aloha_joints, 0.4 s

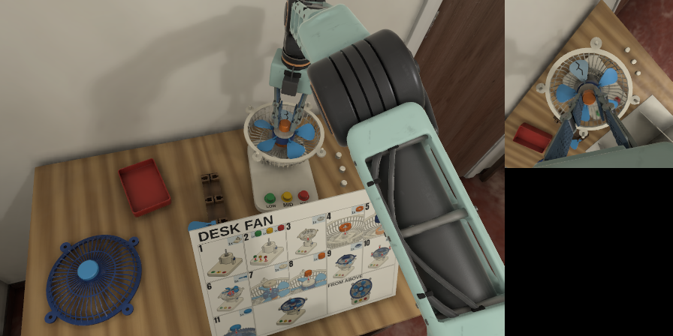R joints -15 63 -31 58 30 66 15, 684 6 178, 0 0 -100, -47 -88 0, 28. Torso joints 443. Base. Camera 124 242 807, 56 -16 -81, -21 -98 4
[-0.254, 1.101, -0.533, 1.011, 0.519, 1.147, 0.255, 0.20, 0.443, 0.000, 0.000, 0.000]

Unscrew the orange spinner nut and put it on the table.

[-0.172, 1.073, -0.348, 1.000, 0.337, 1.127, -0.558, 0.01, 0.443, 0.000, 0.000, 0.000]
